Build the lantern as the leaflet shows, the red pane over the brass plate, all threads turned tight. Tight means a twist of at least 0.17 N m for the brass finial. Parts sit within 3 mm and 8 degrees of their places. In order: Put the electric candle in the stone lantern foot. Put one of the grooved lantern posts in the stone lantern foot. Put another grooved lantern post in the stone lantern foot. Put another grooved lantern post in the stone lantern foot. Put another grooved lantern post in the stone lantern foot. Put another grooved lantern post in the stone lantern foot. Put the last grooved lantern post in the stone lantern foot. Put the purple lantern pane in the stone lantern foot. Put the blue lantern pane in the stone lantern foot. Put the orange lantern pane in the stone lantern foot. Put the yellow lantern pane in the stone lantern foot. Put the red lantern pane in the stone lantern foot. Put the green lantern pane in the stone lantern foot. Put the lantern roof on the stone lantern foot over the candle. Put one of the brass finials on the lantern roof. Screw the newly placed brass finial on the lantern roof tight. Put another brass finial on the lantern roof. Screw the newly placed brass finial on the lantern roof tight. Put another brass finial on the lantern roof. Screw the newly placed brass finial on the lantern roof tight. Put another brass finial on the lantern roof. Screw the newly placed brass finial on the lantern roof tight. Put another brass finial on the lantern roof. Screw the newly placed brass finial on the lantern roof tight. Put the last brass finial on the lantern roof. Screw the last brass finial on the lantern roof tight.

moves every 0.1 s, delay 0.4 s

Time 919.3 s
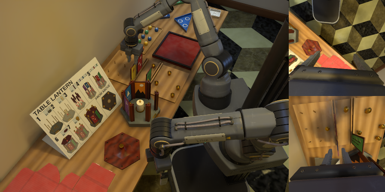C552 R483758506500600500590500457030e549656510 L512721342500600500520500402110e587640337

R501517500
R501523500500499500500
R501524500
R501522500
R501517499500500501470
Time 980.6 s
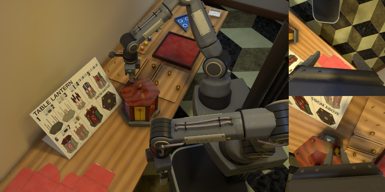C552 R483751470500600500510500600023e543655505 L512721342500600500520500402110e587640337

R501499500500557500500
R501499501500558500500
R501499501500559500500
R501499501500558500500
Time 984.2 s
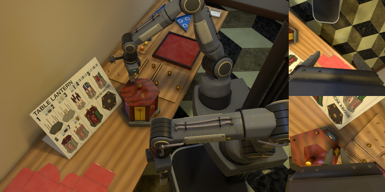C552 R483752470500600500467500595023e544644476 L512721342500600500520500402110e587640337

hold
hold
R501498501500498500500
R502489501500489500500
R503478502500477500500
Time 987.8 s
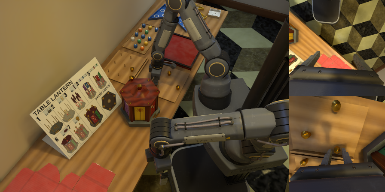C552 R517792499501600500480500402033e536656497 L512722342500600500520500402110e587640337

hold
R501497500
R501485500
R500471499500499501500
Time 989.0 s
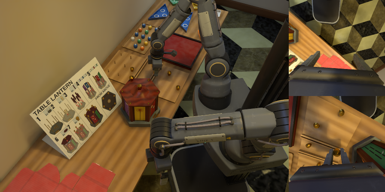C552 R515770497500600500503500400023e555644495 L512721342500600500520500402110e587640337

R474465471500445500500
R467478465500446500500
R462488459500445500500
R460494456500445500500
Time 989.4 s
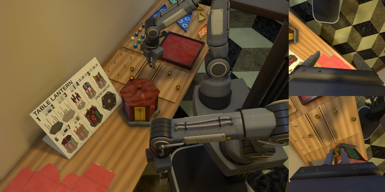C552 R507744489500600500580500440023e570640493 L512721342500600500520500402110e587640337

R459497454500445500500
R460498456499447500500
R466503463499455501500
R474510471499465501500
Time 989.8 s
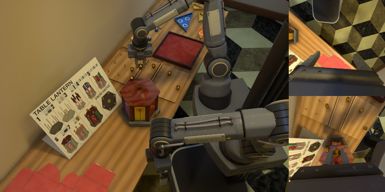C552 R492736473500600500599500516023e562641492 L512722342500600500520500402110e587640337

R484516481500478501500
R492520491500488501500
R498516497
R501511500
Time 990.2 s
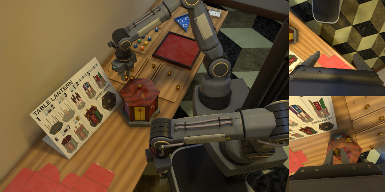C552 R476736456501600500563500577023e543648488 L512722342500600500520500402110e587640337

R501507501500500500500
R501505501
R501504500
R502504500
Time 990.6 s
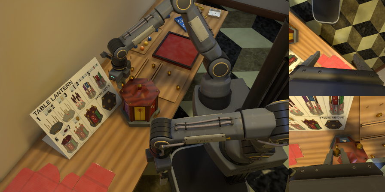C552 R472744452500600500550500587023e535652486 L512721342500600500520500402110e587640337

hold
R501501500
hold
hold
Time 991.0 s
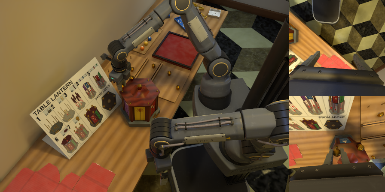C552 R472746452500600500550500587023e534653486 L512721342500600500520500402110e587640337

hold
Re498504507
Re496508514
Re495511517
Re494512517
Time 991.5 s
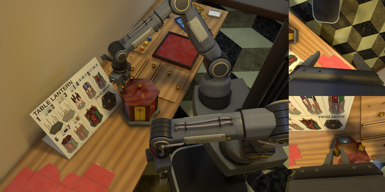C552 R472747452500600500550500587023e534653486 L512721342500600500520500402110e587640337

Re494513517
Re493514517
Re493516517
Re493517517
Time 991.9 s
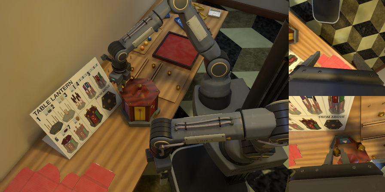C552 R473747452500600500550500587023e532656491 L512721342500600500520500402110e587640337

Re493518516
hold
hold
hold
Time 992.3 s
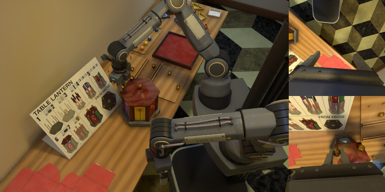C552 R472747452500600500550500587023e530662498 L512721342500600500520500402110e587640337

R500502500500484501500
R499504500499469501500
R500505500499463500500
R501504500500463500500e494513508
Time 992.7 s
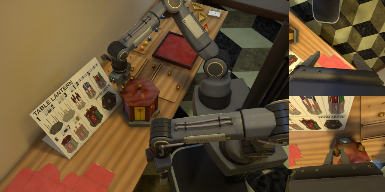C552 R472747452500600500550500587023e528666502 L512721342500600500520500402110e587640337

R501504500500465501500
R501504500500468500500
R501504500500473500500
R501503500500485500500
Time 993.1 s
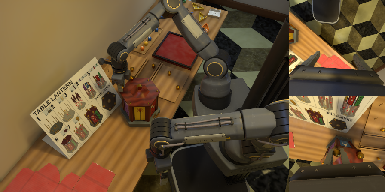C552 R472748452500600499522501598023e527669504 L512721342500600500520500402110e587640337

R501502501500513500500
R501502501500543500500
R501502501500558500500e503490492
R501502501500561500500
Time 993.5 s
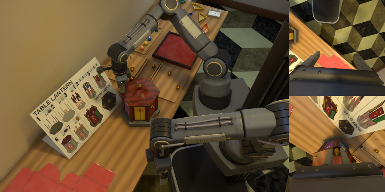C552 R472750452500600499472501596023e525673507 L512721342500600500520500402110e587640337

R501502501500561500500
R501502501500561500500
R501502501500561500500e502491490
R501502501500562500500
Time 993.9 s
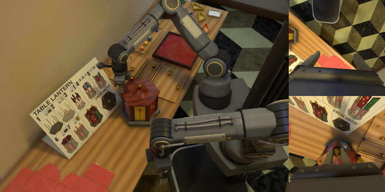C552 R472751452500600499503501600023e526670505 L512721342500600500520500402110e587640337

R501502501500562500500
R501502501500562500500
R501502500500561500500
R501502500500561500500e501494490
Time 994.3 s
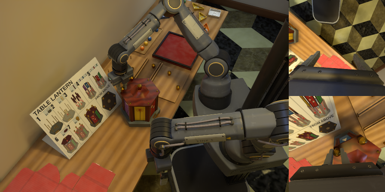C552 R472751452499600500579501561023e528665500 L512721342500600500520500402110e587640337

R501502500500562500500
R501502500500561500500
R501502500500562500500
R500501500500562500500
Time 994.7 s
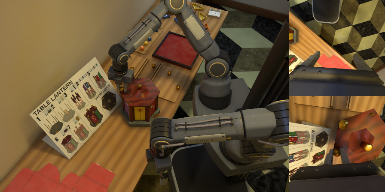C552 R473751452499600500597501476023e530660495 L512721342500600500520500402110e587640337

R500501500500562500500
R500502500500562500500e500496490
R500501500500562500500
R500501500500562500500
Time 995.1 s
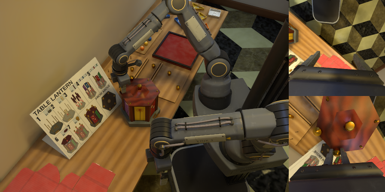C552 R473751452500600501533501406023e531657490 L512721342500600500520500402110e587640337

R500501500500561500500
R500501501500563500500
R500501501500563500500
R500501501500557500500e501497490
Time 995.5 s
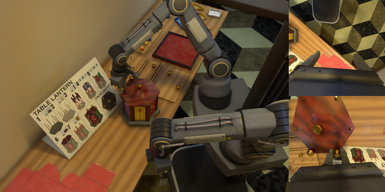C552 R473751452501600500447501415023e532654486 L512721341500600500520500402110e587640337

R500501501500537500500
R500501501500514500500
hold
hold
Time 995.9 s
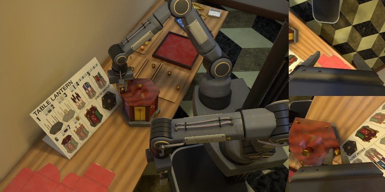C552 R473751451501600499401501487023e533652480 L512721341500600500520500402110e587640337

R501501501500495500510
R501501501500486500507
R501501501500468500500
R501501501500451500500
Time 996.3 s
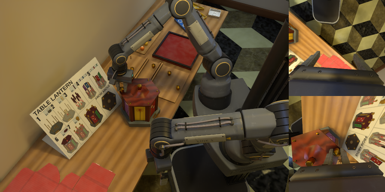C552 R472751451501600499402501520023e533651478 L512721341500600500520500402110e587640337

R501501501500442500500
R502500500500440500500
R502499500500441500500e496507514
R502499500500441500500
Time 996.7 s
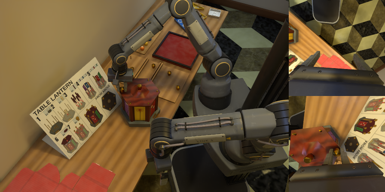C552 R472751451501600499400501504023e533652480 L512721341500600500520500402110e587640337

R501499501500440500500
R501499500500440500500
R501499500500440500500
R501499501500440500500
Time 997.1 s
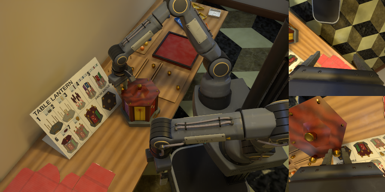C552 R473751452501600500439501421030e532654485 L512721342500600500520500402110e587640337

R501499501500441500500e496510513
R501500501500441500500
R501500501500441499500
R501499500500440499500
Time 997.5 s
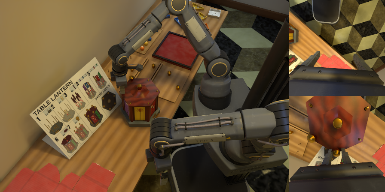C552 R473751452500600501524501403030e531656490 L512721342500600500520500402110e587640337

R501499500500439500500
R501499500500439500500e496511513
R501499500500440500500
R500499500499440500500
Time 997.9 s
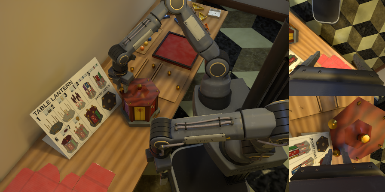C552 R473751452500600501585501447030e530660495 L512721342500600500520500402110e587640337

R500500499499440500500
R501500500500440500500e495514511
R501499500500448500500
R501499500500457500470
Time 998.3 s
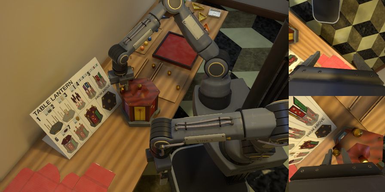C552 R473751452500600501590500543030e528664500 L512721342500600500520500402110e587640337

R501499499500468500500
R501500500500485500500
R501499500500516500500
R501499500500544500500
